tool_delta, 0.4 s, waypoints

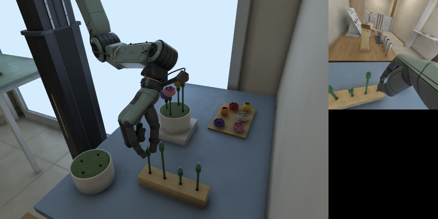R -66 396 428, 19 94 -29, -84 0 -54, 2, tips 19 41 149, 21 71 150, 8 53 90, -13 48 80. Camera 525, -3 53 85, 100 5 0

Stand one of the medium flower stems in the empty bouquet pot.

R504500489500500500498t502513496i502488496m500499493r500500495
